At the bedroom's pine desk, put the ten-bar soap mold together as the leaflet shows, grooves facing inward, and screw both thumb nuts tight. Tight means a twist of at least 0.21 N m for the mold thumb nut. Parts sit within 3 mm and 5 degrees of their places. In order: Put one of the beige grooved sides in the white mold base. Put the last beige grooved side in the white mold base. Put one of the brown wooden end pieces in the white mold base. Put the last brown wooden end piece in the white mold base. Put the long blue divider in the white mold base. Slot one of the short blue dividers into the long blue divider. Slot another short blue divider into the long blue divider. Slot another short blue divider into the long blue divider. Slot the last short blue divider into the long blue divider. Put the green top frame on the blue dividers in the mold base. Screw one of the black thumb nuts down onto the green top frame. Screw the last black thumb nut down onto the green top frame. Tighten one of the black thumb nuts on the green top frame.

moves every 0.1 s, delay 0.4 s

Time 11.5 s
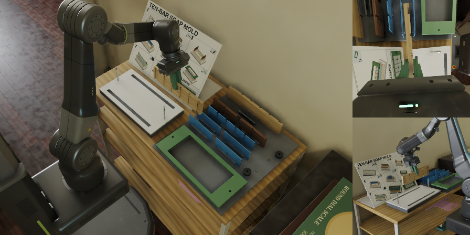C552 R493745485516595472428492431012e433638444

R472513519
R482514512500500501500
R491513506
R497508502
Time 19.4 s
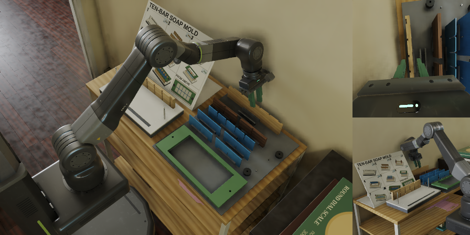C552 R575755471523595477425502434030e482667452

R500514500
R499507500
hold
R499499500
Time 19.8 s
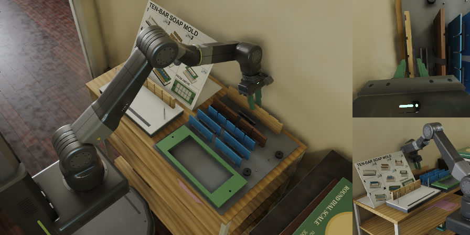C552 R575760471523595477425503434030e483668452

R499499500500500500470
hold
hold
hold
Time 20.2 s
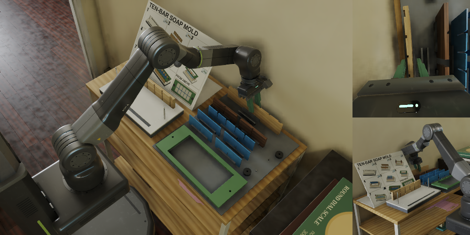C552 R575763471523595477425503434030e483670453

hold
hold
hold
hold
R499487500
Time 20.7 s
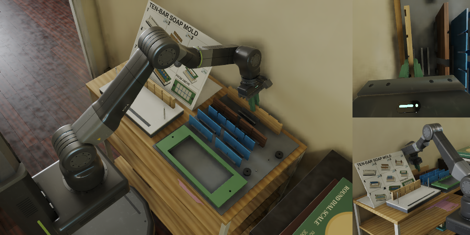C552 R575763471523595477425503434012e483670453

R499474499
R497461498
R494454497
R489450495
R483451492
R474456488
R466463484500500500500
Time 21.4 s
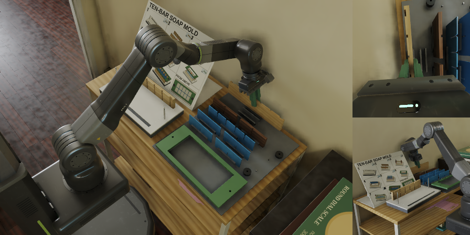C552 R575753471524595478425503434012e481666451

R458474483501500499500
R453484484
R449491489500499500500
R447496495501499500500
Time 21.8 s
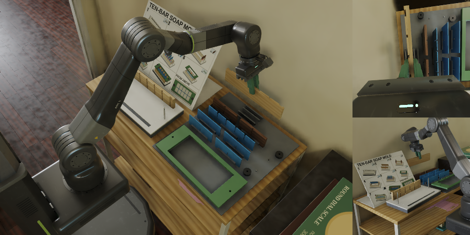C552 R566731466524595478425503433012e467651443

R446499500
R446501502501500500500
R447502504
R447503506501499500500
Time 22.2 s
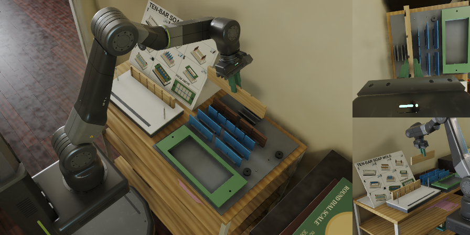C552 R548725461525594479426505433012e454642436

R447504507
R447505508
R447506509501499500500
R448506510
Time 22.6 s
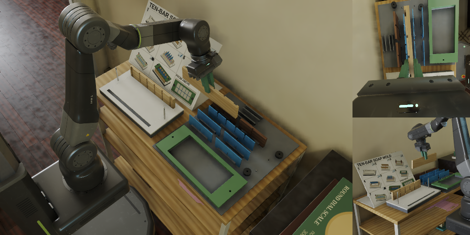C552 R522726462526595480426506433012e433633428

R448506511501500500500
R448507511501500500500
R448507511501499500500
R448507511501499500500
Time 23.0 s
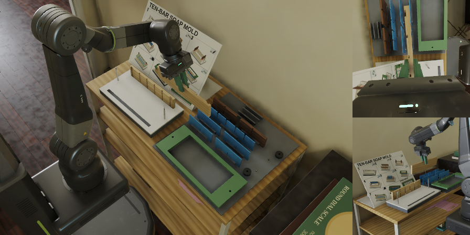C552 R501728465527594481427507432012e424631422

R449510511
R451515510501500500500
R454523510
R459529509501499501500
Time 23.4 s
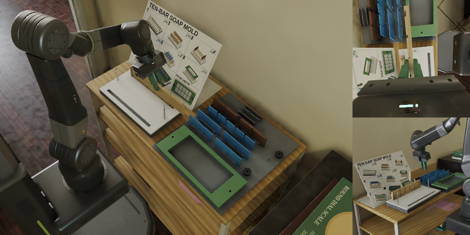C552 R476731470529594483428509431012e414629414

R471533507
R482534504
R491529503
R497521501
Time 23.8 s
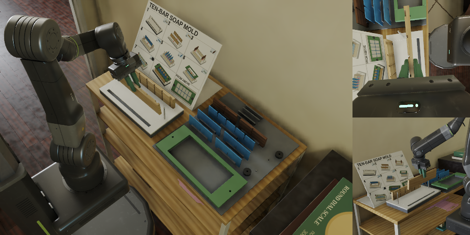C552 R455740474530594484429511431012e413629415

R499511500
hold
hold
hold
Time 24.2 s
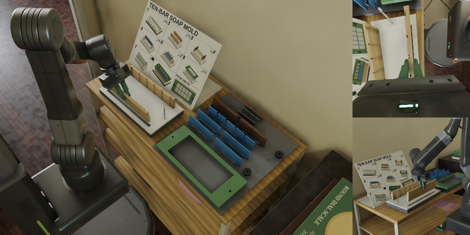C552 R448753476529594484429510431012e413631426

hold
hold
R502500500
hold
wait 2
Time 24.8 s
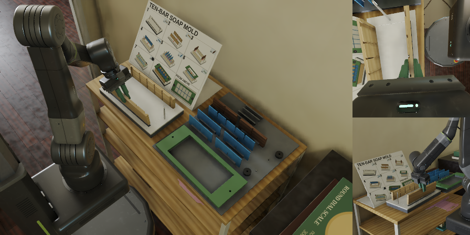C552 R447755476529594485429510431012e413631427

R500502499
R500505500
R500505500
R501503499
R501501498
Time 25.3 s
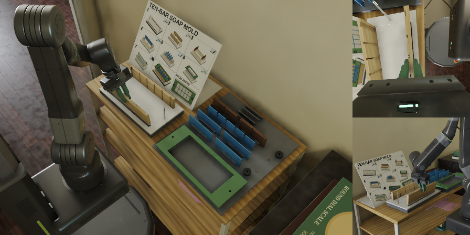C552 R448755476529594485429510431012e413631427

R501501498
R501501498
R501501498500500500500
hold
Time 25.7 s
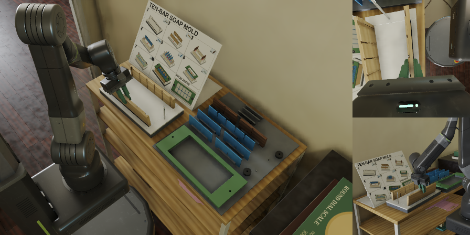C552 R448757476529594484429510430012e413631429

R500501497
R500501497499500500500
R500502498498500501500
R501502499497500503500
R501504499495500505500
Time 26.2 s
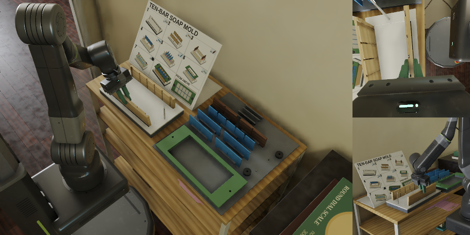C552 R448758475530594484429511430012e413631429

R501505500495501505500
R502507500496501504500
hold
hold
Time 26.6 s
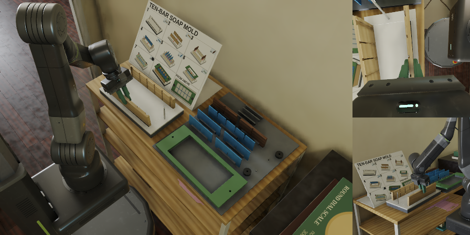C552 R448757476526595481429505430012e414632431

hold
R500502499500500500515
hold
hold
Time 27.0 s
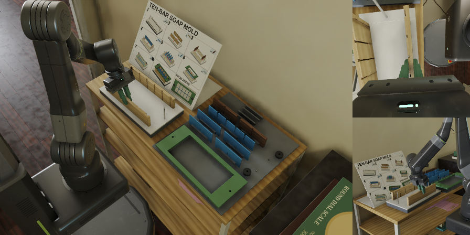C552 R448759476523595477428500430012e415633434

hold
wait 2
R500499499
hold
hold
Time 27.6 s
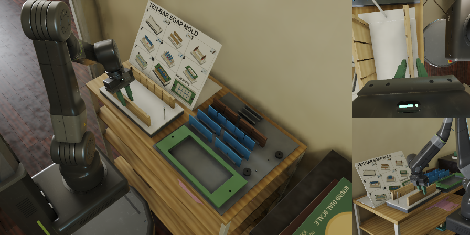C552 R448760476523595477428500430027e415633435

hold
R501488500
R503476499
R510471496
R518471495499500500500
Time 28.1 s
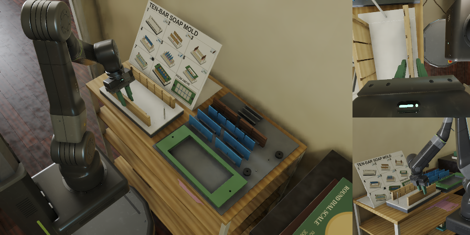C552 R448759476523595477428500430027e415633435

R525478494
R529485493
R536491491500501499500
R544495489
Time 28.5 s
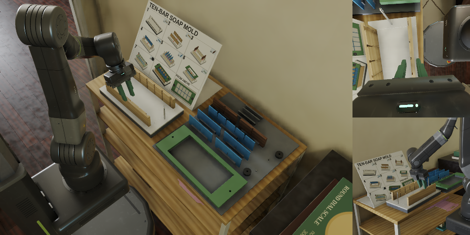C552 R453748475523595477428500430027e415630425

R548499487499500499500
R550500487499500499500
R550501487499501499500
R550502488
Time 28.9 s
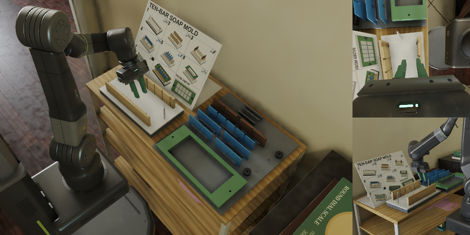C552 R468743471522595477428500431027e418630424

R550503488
R550503487500500498500
R550504487500501498500
R550504487499501499500
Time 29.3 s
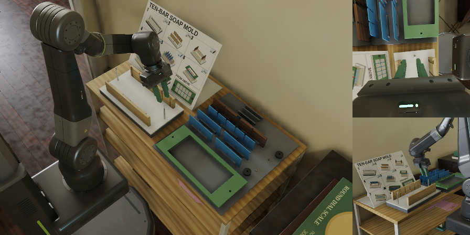C552 R490744466522594476427499432027e426632429

R550504488
R550505488
R550505488500500498500
R550504488499501498500
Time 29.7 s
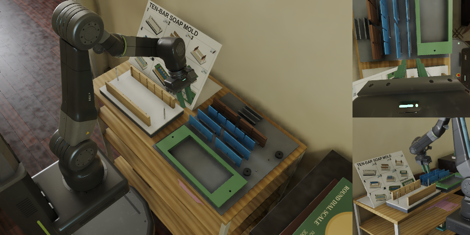C552 R513745460523594475426500432027e438635434

R549504488
R549505488
R549506488
R548507488500501499500
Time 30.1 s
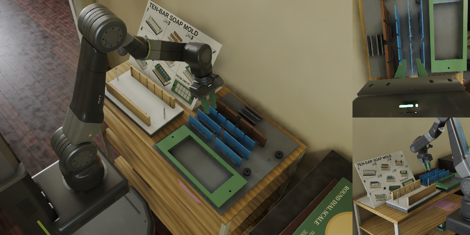C552 R535747455523594474426500433027e452641437

R542509489
R534511491
R522512495
R511513497
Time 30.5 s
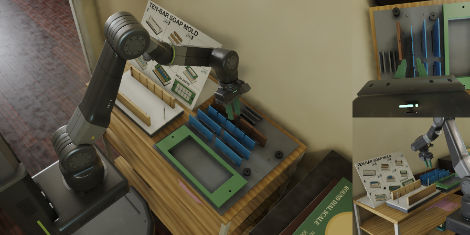C552 R557750449523594473425500434027e467650439

R504508499
hold
hold
hold
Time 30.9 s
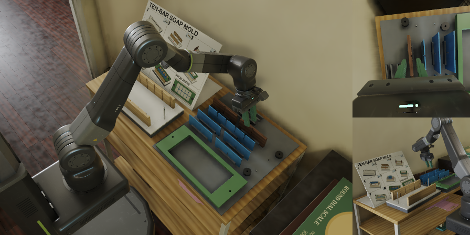C552 R567755447523594473425500434027e475655440

hold
hold
R498498501
hold
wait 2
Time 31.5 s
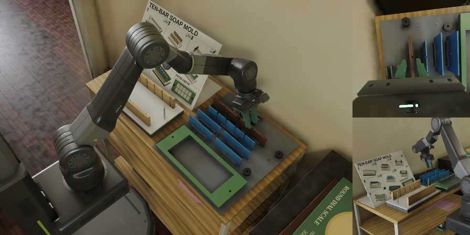C552 R568756446524593473425500434027e477657440

R498509499
R498518499499500499500
R499518500
R498514500
R498507500
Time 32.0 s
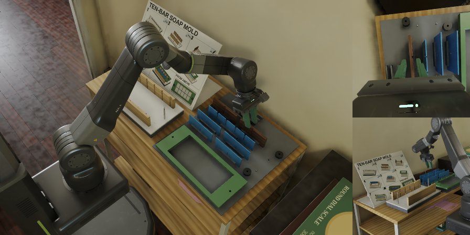C552 R568756447524593473425500434027e477657440

R499501500
hold
R499499500500500500474
hold
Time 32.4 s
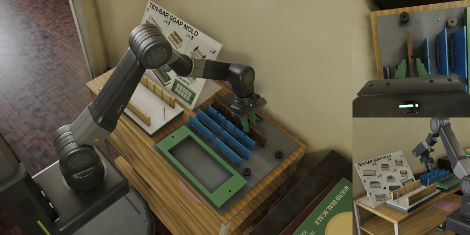C552 R567764446524593472425500434027e479659442

hold
hold
hold
hold
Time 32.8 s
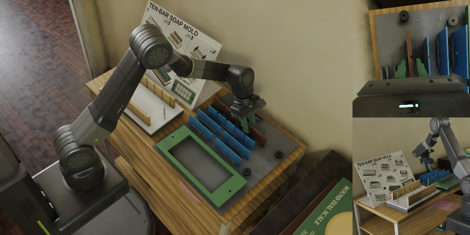C552 R567764447524593472425500434014e479659442

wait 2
R499487500
R499474500
R496462501501499500500
R491457503500497501500
R484458507500494502500
R477466511501491502500
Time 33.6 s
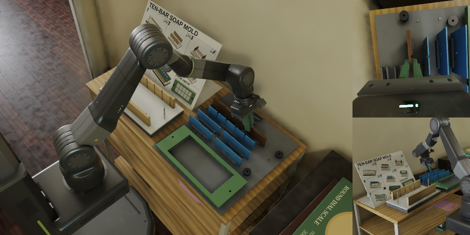C552 R567761447524593472425500434009e477657441

R470476514501488502500
R464485516500486502500
R458491519500485501500
R453493522500484501500
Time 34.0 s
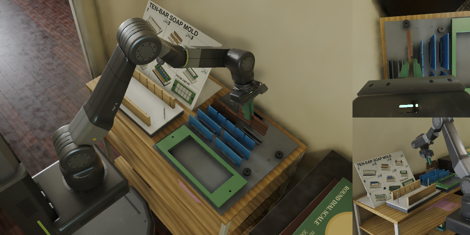C552 R562743449525594475430499429009e467649437

R451494523500483501500
R451496522501483501500
R451497522501483501500
R451498523501483501500
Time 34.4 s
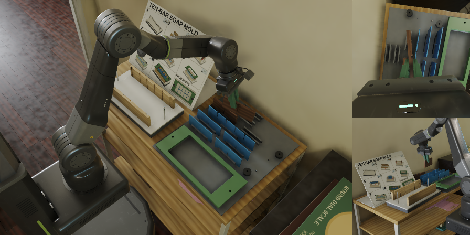C552 R546738457528594481447498415009e452640435

R451499523500483501500
R451499523500483500500
R451499523501483500500
R451499522501483501500
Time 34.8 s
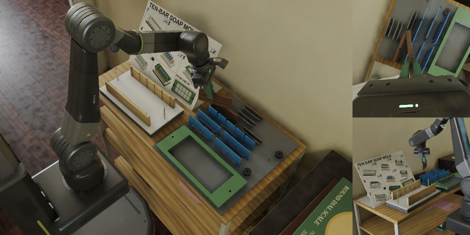C552 R524736467531594489471498404009e436634431

R451499522501483501500
R451500523501483501500
R450500523501483501500
R450500524501483500500
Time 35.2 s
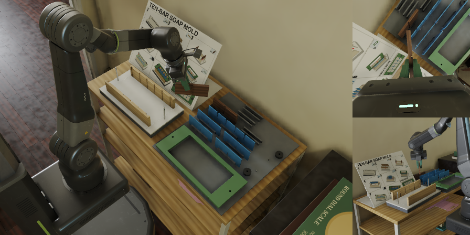C552 R503736477533594498497499400009e425631425

R451500524500483500500
R451500523500483501500
R450500523501483501500
R450500524501483501500
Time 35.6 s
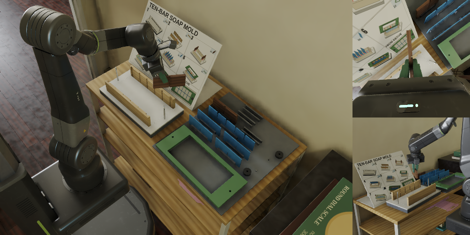C552 R481736487532594507523499403009e417630420

R451502523501483501500
R453504522501484501500
R458506519500486501500
R466508516500489501500
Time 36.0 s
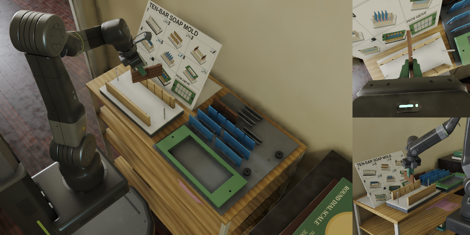C552 R459736497530594515547499412009e413630417

R479511511500493501500
R490512506500496501500
R496508502
R499502500501500500500
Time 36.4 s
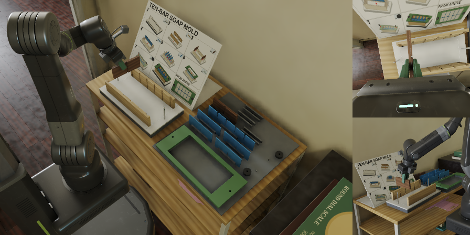C552 R439738506525594521566499425009e412630420

hold
hold
hold
hold
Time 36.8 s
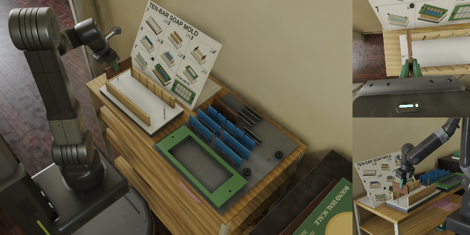C552 R435742508523595523570500428009e411630423

R502499499
R502500499
hold
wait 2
R501502499
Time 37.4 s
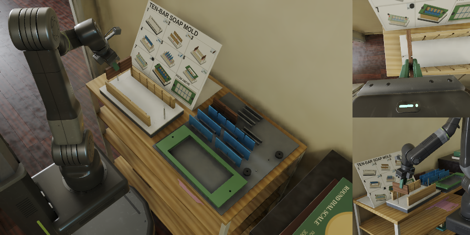C552 R435742508523594523570500428009e411630423

R501505499500499500500
R500505500
R500504500
R501503500
R501502500
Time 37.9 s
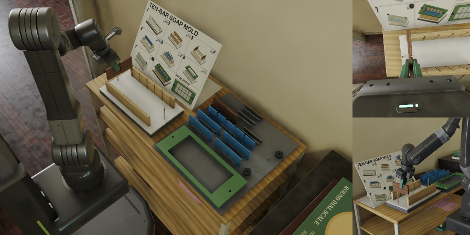C552 R436743508523594523570500428009e411630424

R501501500
R501501500
R501501500500500499500
R500502500501500498500
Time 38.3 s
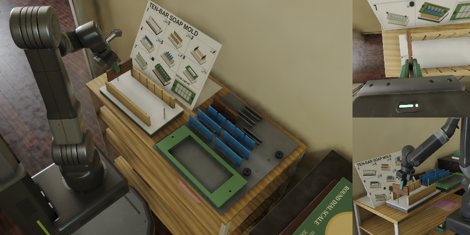C552 R436745508523594523570500429009e411631425

R499503499502500498500
R498503498503500498500
hold
hold
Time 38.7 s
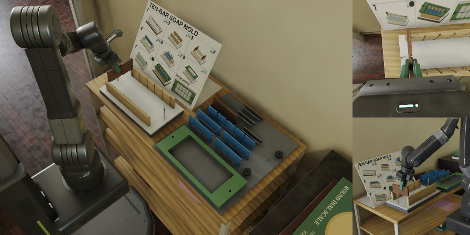C552 R436746508524594523570499429009e411631426

hold
R501506499
R501512499
R500515500
